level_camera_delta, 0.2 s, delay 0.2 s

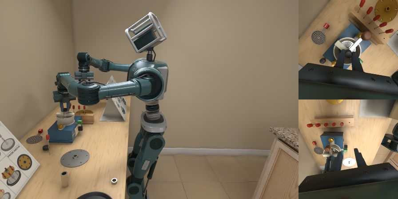R -389 346 1054, 5 99 -16, 94 0 33, 36. L -469 432 937, -16 96 22, 82 0 58, 20. Base. Camera 606, 3 33 94, 100 -8 0

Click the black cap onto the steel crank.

R499500500500500500500 L501494500500500499480 B500500500
